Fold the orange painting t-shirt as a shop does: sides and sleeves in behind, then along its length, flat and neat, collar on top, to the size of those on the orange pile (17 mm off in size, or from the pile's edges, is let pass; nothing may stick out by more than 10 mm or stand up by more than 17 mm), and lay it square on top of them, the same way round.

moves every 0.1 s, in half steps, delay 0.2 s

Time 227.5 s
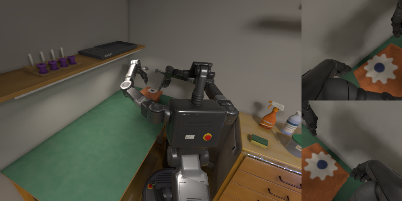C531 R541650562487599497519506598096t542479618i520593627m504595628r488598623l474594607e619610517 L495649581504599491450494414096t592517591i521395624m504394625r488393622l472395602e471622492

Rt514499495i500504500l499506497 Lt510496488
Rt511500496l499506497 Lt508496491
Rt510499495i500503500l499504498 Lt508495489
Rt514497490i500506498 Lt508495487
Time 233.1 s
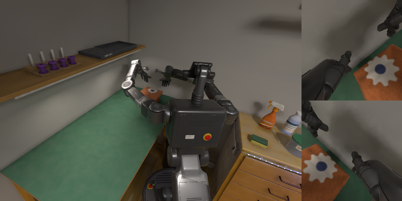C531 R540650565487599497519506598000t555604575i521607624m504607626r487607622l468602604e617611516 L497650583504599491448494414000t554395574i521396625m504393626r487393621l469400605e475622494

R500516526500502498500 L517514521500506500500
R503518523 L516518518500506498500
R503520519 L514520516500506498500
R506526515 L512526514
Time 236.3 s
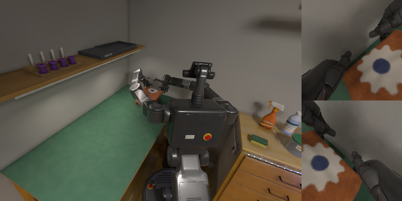C531 R541674574489599496520506598000t555604575i521606624m504607626r487607622l468601604e614623517 L502673591505599489443494418000t554395574i521396625m504393626r487393621l468399604e486631501

R501500496 L501500492
R501498494 L499496492
R499498492 L499496492
R499496492 L499496492
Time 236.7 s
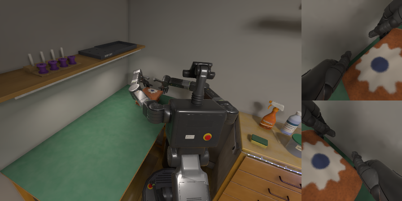C531 R540675574489599496520506598000t555604575i521606624m504607626r487607622l468601604e614623517 L502675590505599489443494418000t554395574i521396625m504393626r487393621l468398604e485632500

R499496492 L499498490
R499496492 L499496490
R499498492 L499496490e491496495
R499498492 L499496490
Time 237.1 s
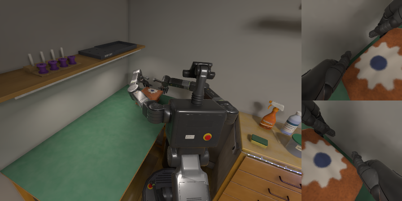C531 R540675572489599496520506598000t555604575i521606624m504607626r487607622l468601604e614623517 L501675589505599489443494418000t554395574i521396625m504393626r487393621l468398604e482633498

R499498490 L499498490
R499498490 L499498490
R499498492 L499498490
R499496492 L499498490
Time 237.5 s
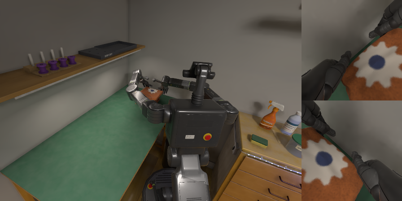C531 R539675571489599496520506598000t555604575i521606624m504607626r487607622l468602604e614623517 L500675588505599489443494418000t554395574i521395625m504393626r487393621l468398604e480632497

R499496492 L499498490
R499498492 L497498490
R499498492
R501498492 L501498492
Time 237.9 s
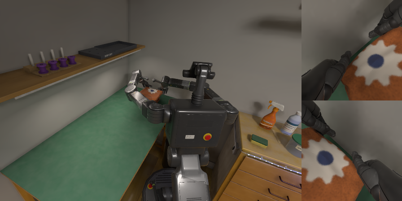C531 R539675570489599496520506598000t555604575i521606624m504607626r487607622l468602604e614623517 L500675586505599489443494418000t554395574i521395624m504393626r487393621l468398604e478633496

L501496492
R503498496
hold
hold
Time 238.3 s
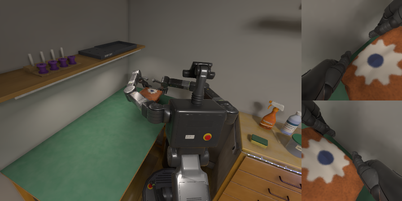C531 R538675569489599496520506598000t555604575i521606624m504607626r487607622l468602604e614623517 L499675585505599489443494418000t554395574i521395624m504393626r487393621l468398604e477633495

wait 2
R501496496
L501498494
R499496494 L501498492
R499498492 L499498492
R499498492 L499496492
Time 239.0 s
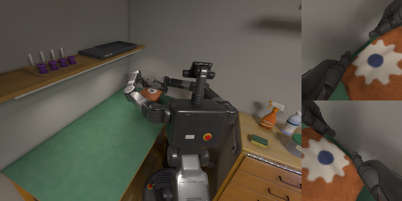C531 R538675568489599496520506598000t555604575i521606624m504607626r487607622l468602604e614623517 L499675585505599489443494418000t554395574i521395624m504393626r487393621l468398604e476634495

R501498492 L499496492
R499498492 L499498490
R499498492 L499498490
R499498490 L499496490
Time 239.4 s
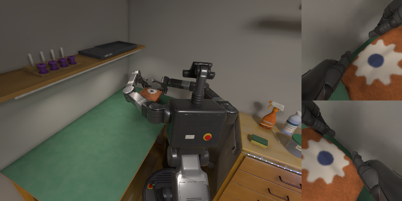C531 R538675567489599496520506598000t555604575i521606624m504607626r487607622l468602604e614623517 L499675584505599489443494418000t554395574i521395624m504393626r487393621l468398604e474634493

R499496490e496508499 L499496490
R499496492 L499498492
R499498492 L499498492
R499498492 L499498492
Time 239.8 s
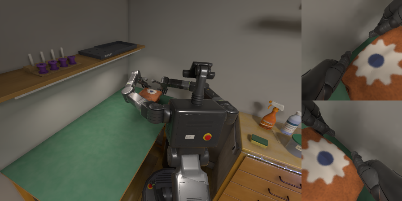C531 R537675566489599496520506598000t555604575i521606624m504607626r487607622l468602604e613623517 L498675582505599489443494418000t554395574i521395624m504393626r487393621l468398604e473634492

R499498492 L499496492
R499498492 L499496492
hold
R501498496
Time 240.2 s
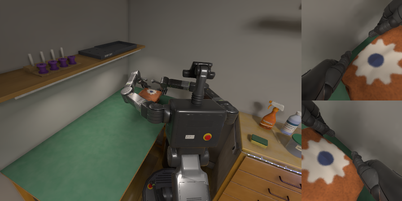C531 R536675565489599496520506598000t555604575i521607624m504607626r487607622l468602604e613624517 L497675581505599489443494418000t554395574i521395624m504393626r487393621l468398604e471635491

L503498496
hold
hold
hold
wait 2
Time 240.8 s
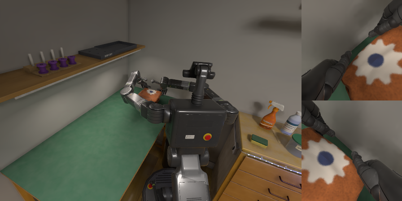C531 R536675564489599496520506598000t555604575i521607624m504607626r487607622l468602604e613624517 L497675581505599489443494418000t554395574i521395624m504393626r487393621l468398604e471635491

R509494509 L507494509
R513490520 L511490520
R513480522 L513480520
R508470513 L510472512
R505456505 L505458505
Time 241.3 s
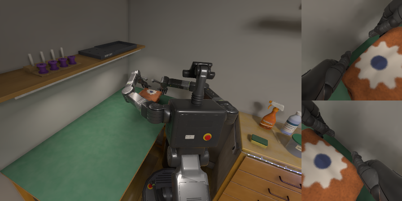C531 R538673567489599496520506598000t555604575i521606624m504607626r487607622l468602604e614623517 L499673584505599489443494418000t554395574i521396625m504393626r487393621l468398604e475633494

R502444498 L504450501
R501440492 L503442496
R498442486 L499444490
R491452475 L493448479
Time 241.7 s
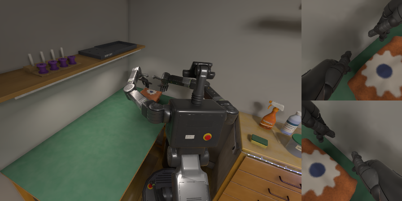C531 R538663568489599496520506598000t555604575i521606624m504607626r487607622l468602604e614618517 L499664585505599489443494418000t554395574i521396625m504393626r487393621l468398604e476629495

R487460464500496500500 L487454466
R487472462502490498500 L485464462500492502500
R493482465502484498500 L485476462500486502500e456494466
R497490467502480498500 L487486462500482502500
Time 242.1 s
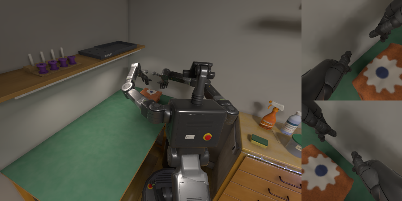C531 R535655562489599496517505598000t555604575i521606624m504607626r487607622l468602604e613613516 L497655579505599490445494417000t554395574i521396625m504393626r487393621l468398604e471626491

R499492467502478498500 L485486462500480502500
R501492466502478498500 L485486462502480502500
R501492464502476498500 L483488461502480502500
R503492466502478500500 L483490461500480500500
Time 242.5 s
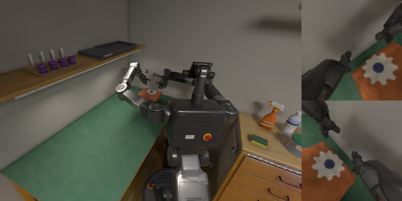C531 R535654555491600497502504600000t555604575i521606624m504607626r487607622l468602604e617612517 L493653572504599491457494410000t554395574i521396625m504393626r487393621l468398604e461626483

R505494466502478500500 L483490461500480500500
R507496467500480498500 L485490464500480502500
R508496469500480498500 L485492464500480502500
R510494469502480498500 L485492464500482502500
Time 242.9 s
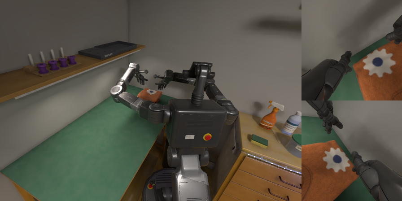C531 R535653550492600497488502599000t555604575i521606624m504607626r487607622l468602604e620612517 L490652565505600492469494405000t554395574i521396625m504393626r487393621l468398604e456626478

R512496471502480498500 L485494466500484502500
R512496471502482498500 L484494468500484502500
R514498476502484500500 L486496468500484502500
R513498478502486500500 L488496470500486502500
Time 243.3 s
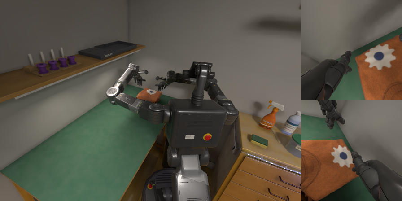C531 R537653543494600497473501596000t555604575i521606624m504607626r487607622l468602604e626611518 L486651558505600493483494402000t554395574i521396625m504393626r487393621l468398604e450626469

R515498480500486498500e518510503 L490496472502486500500
R515496482500486498500 L489496476500488500500
R512498486500490500500 L491498481500490502500
R507496491500494500500 L496496487
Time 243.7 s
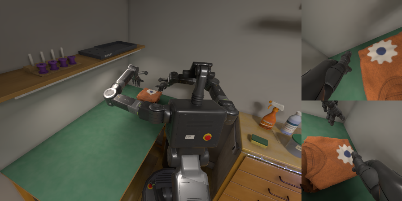C531 R539653539495600498463500593000t555604575i521606624m504607626r487607622l468602604e630613518 L483650553505600494492494400000t554395574i521396625m504393626r487393621l468398604e447626464

R505498495
hold
hold
hold
hold
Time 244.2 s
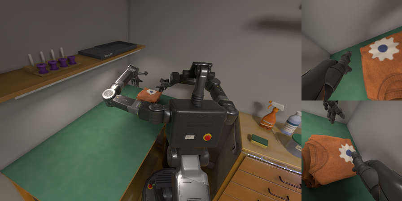C531 R540653538496600498461500592000t555604575i521606624m504607626r487607622l468602604e632613518 L482650551504600494495494400000t554395574i521396625m504393626r487393621l468398604e447626463

L502498500
hold
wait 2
R505498495502496502500 L506496501500494500500
R507498491502492502500 L508496503502488500500
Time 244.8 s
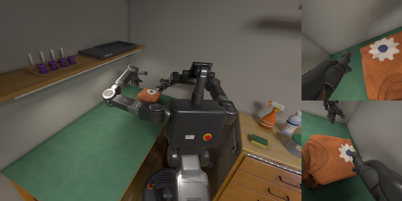C531 R540653538496600498461500592000t555604575i521606624m504607626r487607622l468602604e632613518 L482650551504600494495494400000t554395574i521396625m504393626r487393621l468398604e447626463

R510498489500488502500 L511496506502484500500
R510498487500488502500 L511496506502482500500e505492509
R512500486500486502500 L511498508502480500500
R512500486502486502500 L511498508502480500500
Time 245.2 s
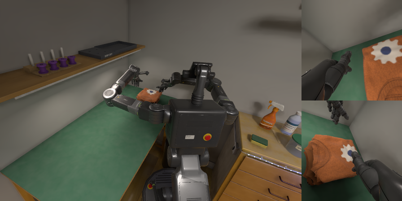C531 R541653536494600498455499589000t555604575i521606624m504607626r487607622l468602604e635613518 L483650553505600495505495400000t554395574i521396625m504393626r487393621l468398604e447626465

R512500486500484502500 L513500508502478500500
R510500485500482502500 L513500508502476500500
R510500487500482502500 L513500506502474500500
R510500485502482502500 L513500506502474500500
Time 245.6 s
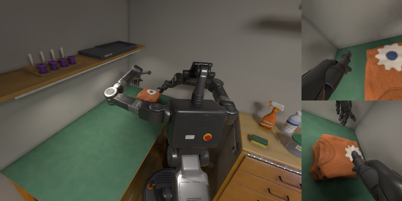C531 R543653534493600497446499584000t555604575i521606624m504607626r487607622l468602604e638614518 L485651555506600497518496402000t554395574i521396625m504393626r487393621l468398604e449625466

R512502486502480502500 L513500506502474498500
R512504486500480502500 L513502506502472498500
R510504487500480502500 L513502506502472500500
R508502489499480504500 L513504506502470500500
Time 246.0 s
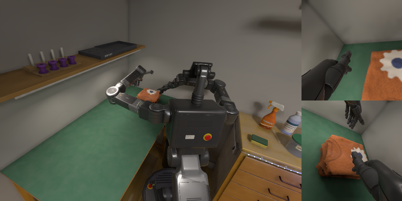C531 R545654531493600497434497575000t555604575i521606624m504607626r487607622l468602604e644617517 L488651556507600500539497408000t554395574i521396625m504393626r487393621l468398604e451625471

R510504489501478504500 L513504506502470500500
R510506489502478502500 L514506504502470500500
R507508491500478502500 L514506504502470500500
R505508491500480502500 L512506504502470500500e517496523
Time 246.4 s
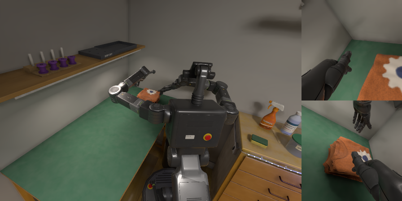C531 R546655529491600496425496566000t555604575i521606624m504607626r487607622l468602604e647619517 L490653558507600502555498417000t554395574i521396625m504393626r487393621l468398604e454625474

R505508493499480504500 L510508503502470500500
R505508493501480504500 L510508501502470500500
R507510495502480502500 L510508499502472500500
R505512495500480502500 L510510499502472500500
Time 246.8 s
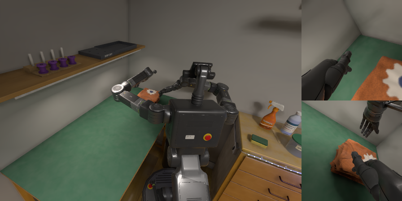C531 R547657528490599495415494552000t555604575i521606624m504607626r487607622l468602604e651623516 L492655559506600505574499432000t554395574i521396625m504393626r487393621l468398604e458625480

R503512496500480502500 L510510499502472500500
R503510496501482504500 L508510499502474500500
R503514496502486502500 L508512497500476500500
R502520498500492500500 L508514497500476500500
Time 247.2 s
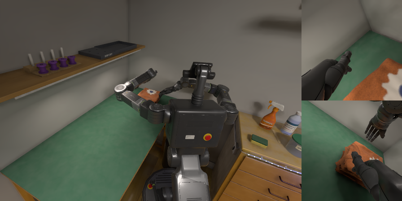C531 R547660527489599494409493541000t555604575i521606624m504607626r487607622l468602604e652626516 L493657559505600508584500446000t554395574i521396625m504393626r487393621l468398604e461626483

R500530498500496500500 L506520497502484500500
R500540498 L505530497502492500500
R500546498 L505546497
R500546500 L505554497e500520498
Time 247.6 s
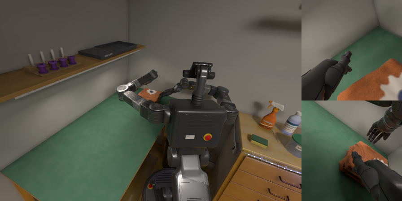C531 R547666527489599494407492536000t555604575i521606624m504607626r487607622l468602604e653630516 L495662559504599509591500459000t554395574i521396625m504393626r487393621l468398604e464629486

R498542500 L505554497
R498534500 L503548496
R500520498 L505530497
L502510498
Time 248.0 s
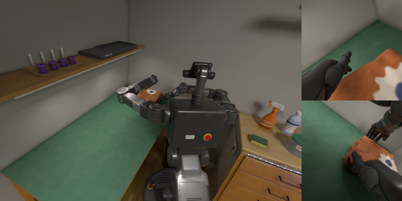C531 R547674527489599494407492536000t555604575i521606624m504607626r487607622l468602604e653634515 L495672559504599509591500459000t554395574i521396625m504393626r487393621l468398604e464633485

hold
R502498498
hold
R500498500
L505498497
R498498500
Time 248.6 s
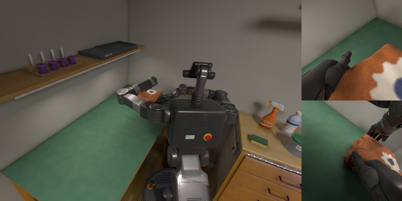C531 R547676527489599494407492536000t555604575i521606624m504607626r487607622l468602604e653636515 L495675559504599509591500459000t554395574i521396625m504393626r487393621l468398604e464635485

R496498499 L506496497
R496498501 L506496497
R496498501 L509496495
R494498501 L507498495
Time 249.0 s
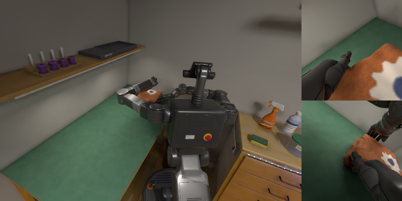C531 R546676528489599494407492536000t555604575i521606624m504607626r487607622l468602604e652636515 L496675559504599509591500459000t554395574i521396625m504393626r487393621l468398604e464635485

R494496501 L507498495
R494496501 L507498495
R494498501 L509496495
R494498501 L509496495
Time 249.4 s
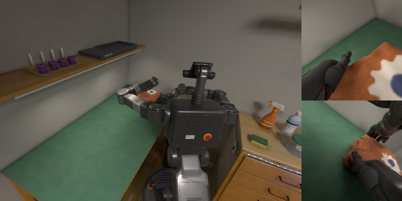C531 R544676528489599494407492536000t555604575i521606624m504607626r487607622l468602604e650636516 L497675558504599509591500459000t554395574i521396625m504393626r487393621l468398604e464635485

R494498501m500500499 L509498495
R494498503m500501499 L508498497
R494498503m500502498 L506498497
R494498501m499506498 L507498495
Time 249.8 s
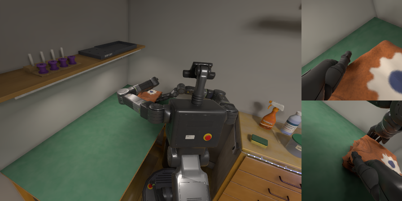C531 R543676529489599494407492536000t555604575i521606624m504604626r487607622l468602604e649636516 L498675557504599509591500459000t554395574i521395625m504393626r487393621l468398604e465635486

R494498501m498509498 L509498495
R496498501i500502499m498511499 L509498495
R496498501m497511498
R496498501i500501500m497512498
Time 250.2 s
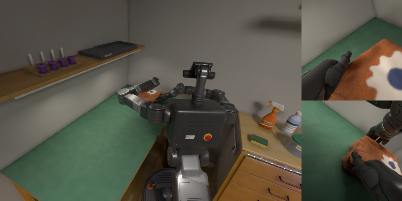C531 R542676529489599494407492536000t555604575i521605624m504603625r487607622l468602604e648636516 L499675557504599510591500459000t554395574i521392623m504393626r487393621l468398604e465635486

Ri500499501m497513497 L506500497
Ri500495502m497514497
Ri500497501m498515496
Ri500501500m499516496
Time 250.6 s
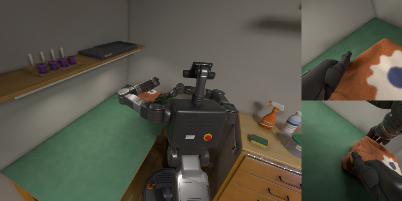C531 R541676529489599494407492536000t555604575i521606624m503604626r487607622l468602604e648636516 L499675557504599510591501459000t554395574i521391623m504393626r487392621l468398604e465635486

Ri500504499m500517495
R498498502m501517495
Rm501516495
Rm500514495
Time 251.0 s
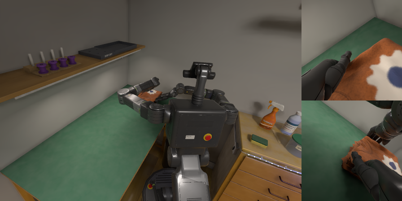C531 R542676529489599494407492536000t555604575i521604625m504606626r487607622l468602604e648636516 L499675557504599510591501459000t554395574i521390623m504393626r487391621l468398603e465635486

Rm499513496
Rm498512496
Rm496511497
R500496500m495509497 L505500497
R504496499m495508498 L502500498
R508496499m496507498 L498500500
R510496497m499504499 L496500501
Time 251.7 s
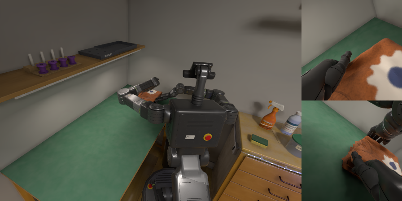C531 R541676529489599494407492536000t555604575i521604625m503608625r487607622l468602604e648636516 L499675557504599510591501459000t554395574i521390623m504393625r487391621l468397603e465635486

R513496494m503499501 L494498501
R513496492m506493502 L492498503
R515498492m504493502 L492496503
R515498494m501496500 L490496503
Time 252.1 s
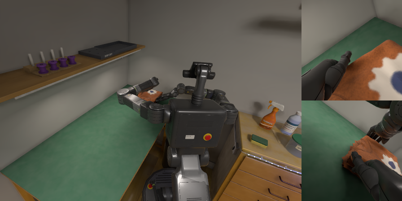C531 R544676529489599494407492536000t555604575i521604625m504609625r487607622l468603603e650636516 L497675558504599509591500459000t554395574i521395624m504393626r487393621l468398604e464635486

R513498494m499500500 L492496503
R511498493 L494496503
R510498501m499501500 L499496508
R510498512500502500500 L506498515
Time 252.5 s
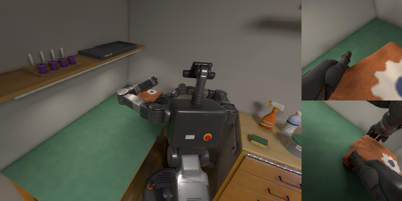C531 R546676528489599494407492536000t555604575i521604625m505606625r487607622l468603603e652636515 L496675559504599509591500459000t554395574i521396625m504393626r487393621l468398604e464635485

R513498522500504500500 L513498524
R514498526500506500500 L514498528
R516498529500506500500 L516496531e527490524
R516498529500504500500 L516496532
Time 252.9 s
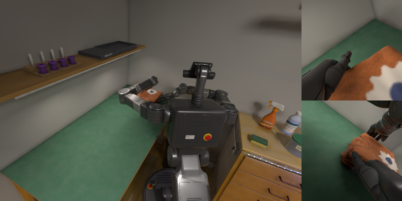C531 R548676532489599494408492538000t555604575i521604625m504606625r487607622l468603603e654636515 L497675563504600509591500459000t554395574i521396625m504393626r487393621l468398604e467635488

R516498531500504500500 L516496532
R514498528500506500500 L516498531
R512498526500506500500 L514498528
R511496522 L511496524
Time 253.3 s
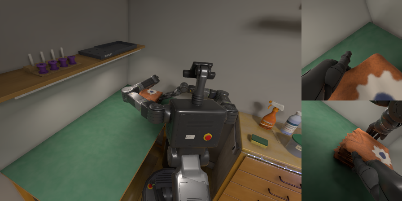C531 R551676538489599494409492542000t555604575i521604625m504606625r487607622l468603603e655636514 L500675570504600509591500459000t554395574i521396625m504393626r487393621l468398604e473634493

R508496513 L508496513
hold
hold
L500498498
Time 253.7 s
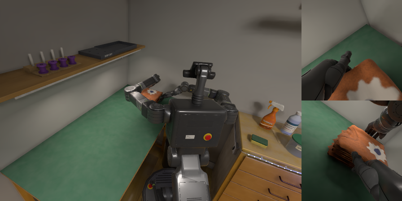C531 R553676541489599494410492543000t555604575i521604625m504606625r487607622l468603603e656635514 L502675574504600509591500459000t554395574i521396625m504393626r487393621l468398604e476633495

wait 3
L500498498
hold
hold
R503498506504502499500 L505498507
R506498515508504497500 L510498516500498500500
R509498523511504495500 L517496525
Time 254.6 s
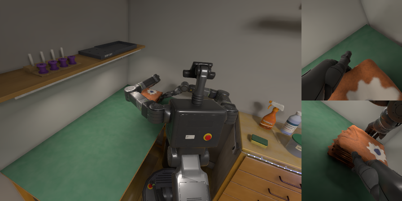C531 R553676541489599494410492543000t555604575i521604625m504606625r487607622l468603603e656635514 L501675574504599509591500459000t554395574i521396625m504393626r487393621l468398604e476634495

R511498526511504495500 L516496529500498500500
R511498524511504495500 L516496527500498500500
R509496519509504495500 L513498522
R504496513506502497500 L510498512
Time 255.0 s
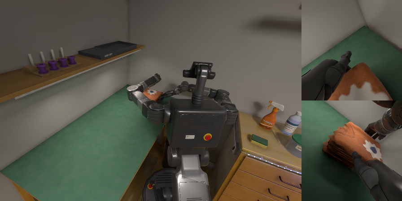C531 R554676546491600501411492545000t555604575i521604625m504606625r487607622l468603603e656634514 L504675579504600509592500460000t554395574i521396625m504393626r487393621l468398604e481633498

hold
R496498499
R494498499 L503498496
R494498501 L505498497
